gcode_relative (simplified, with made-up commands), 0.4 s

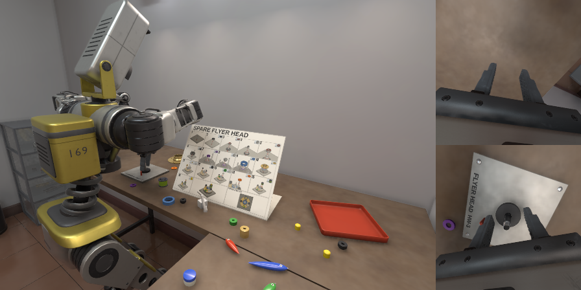R 303 196 40, -10 14 -99, 83 56 0, 54. L 387 500 144, -1 0 -100, -31 95 0, 44. Base. Camera -273 -723 453, 75 60 -28, 63 -78 1

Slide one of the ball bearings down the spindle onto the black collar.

T1 G91 G1 X-3.5 Y-28.7 Z67.1
T2 G91 G1 X34.9 Y-68.5 Z-7.5 A-1.5 B4.3 C14.2 S43.8
